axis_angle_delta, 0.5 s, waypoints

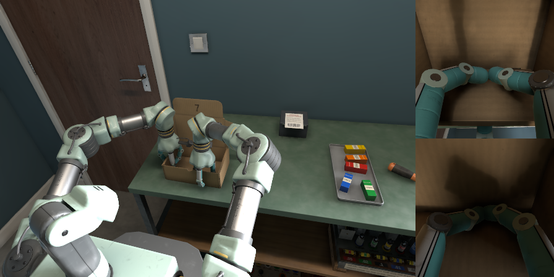R 518 -42 837, -16 1 -99, -50 -86 8, 0, tips 0 -7 145, 6 1 146, -9 3 146. L 583 109 850, 0 0 -100, -87 -49 0, 9, tips 0 13 142, 8 1 138, -14 -8 143. Base. Camera -129 -316 1580, 74 27 -61, 28 -96 -9

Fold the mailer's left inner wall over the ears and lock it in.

right position: -0.2 -0.1 -0.9; rotation: -0.28 0.96 0.00 0.7; gripper: 2.7; thumb: 0.0 2.1 -1.4; index: -2.9 -1.5 -2.5; middle: 3.0 -1.5 -2.4
left position: 0.0 0.0 4.7; gripper: 0.6; thumb: 0.0 -0.1 0.0; index: -0.1 0.0 0.0; middle: 0.2 0.2 -0.1
base: 0.0 0.0 0.0
